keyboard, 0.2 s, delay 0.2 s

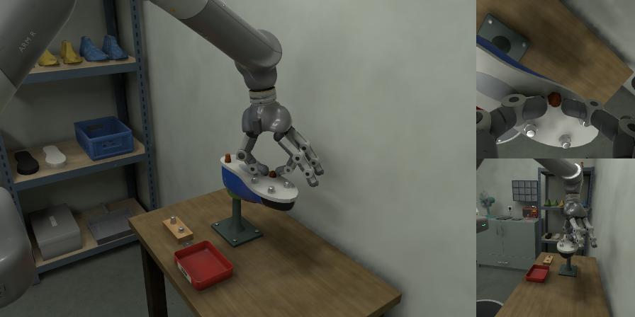R 84 419 837, 15 99 -6, 91 -16 -37, 16, tips 0 -22 158, 30 102 172, 0 17 161, -30 102 172. Camera 644, 0 41 91, 100 0 0

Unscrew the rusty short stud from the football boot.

> s1 e23 z4 thumb 0 1 0 index 0 4 -3 ring 0 4 -3
